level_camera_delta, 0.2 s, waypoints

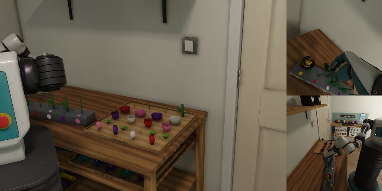R -592 464 1536, 0 100 0, 41 0 91, 3, tips 15 37 125, 24 55 125, 6 57 126, -10 41 61, -22 40 55. Base. Camera 693, -2 37 93, 100 5 0

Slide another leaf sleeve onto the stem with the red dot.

R502504500500500500497t499505498i499499500m501497499r501499500l500500500 B500500500
